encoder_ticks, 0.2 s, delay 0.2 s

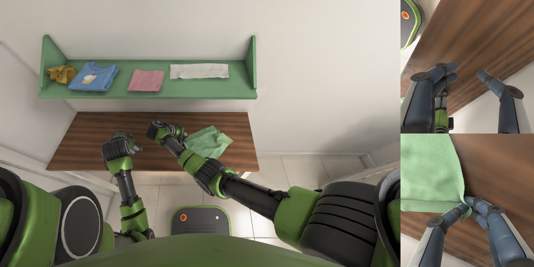R joints -47 35 52 -49 -103 -75, 534 111 823, 10 -17 -98, -45 87 -20, 0, tips 0 -4 145, 12 2 147, -12 3 148. L joints 19 -14 132 -6 -64 -157, 458 340 922, 31 -5 -95, 77 60 21, 35, tips 0 27 145, 12 -25 146, -12 -25 147. Torso joints 626. Base. Camera 102 2 1617, 52 0 -85, 0 -100 0
1510,2447,2643,1486,875,1196,0,0,-4,145,12,2,147,-12,3,148,2262,1890,3545,1979,1320,258,35,0,27,145,12,-25,146,-12,-25,147,626,0,0,2048

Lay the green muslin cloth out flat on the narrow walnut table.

1509,2449,2643,1487,873,1196,0,0,-10,143,12,12,146,-12,11,146,2262,1890,3544,1979,1320,257,35,0,27,145,12,-26,147,-12,-26,147,626,0,0,2048
